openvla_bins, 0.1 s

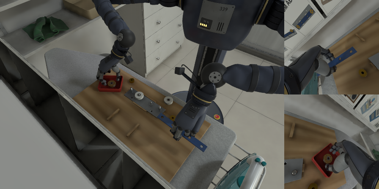R -148 -67 849, 5 62 78, -96 26 -14, 47, tips 15 16 124, 23 79 125, 6 77 125, -10 40 64, -22 40 58. L 134 124 615, 5 63 78, 66 -61 45, 20, tips 15 -29 124, 24 -64 125, 6 -65 125, -10 -43 56, -22 -42 51. Base. Camera 1536, -5 -63 -78

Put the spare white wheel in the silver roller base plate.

132 125 121 128 125 124 125 128 128 128 128 128 128 128 128 128 128 128 129 128 128 128 128 128 128 128 128 128 15 128 128 128 128 128 128 128 128 128 128 128 128 128 128 128 128 128 128
